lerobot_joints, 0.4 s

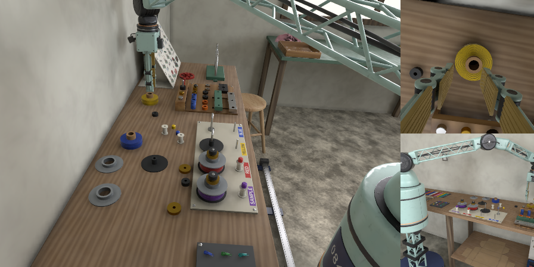R joints 53 74 40 0 67 -53, 675 -862 98, -2 2 -100, 0 -100 -2, 49. Torso joints 228. Base. Camera 435 312 610, 0 -84 -55, -100 -4 6
{"j1.pos": 53.2, "j2.pos": 74.3, "j3.pos": 40.0, "j4.pos": -0.1, "j5.pos": 67.1, "j6.pos": -53.2, "grip.pos": 28, "t1.pos": 227.6, "forward.pos": 0.0, "left.pos": 0.0, "turn_left.pos": 0.0}

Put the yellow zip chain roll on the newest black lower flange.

{"j1.pos": 53.2, "j2.pos": 76.1, "j3.pos": 37.5, "j4.pos": -0.1, "j5.pos": 66.2, "j6.pos": -53.2, "grip.pos": 28, "t1.pos": 227.7, "forward.pos": 0.0, "left.pos": 0.0, "turn_left.pos": 0.0}
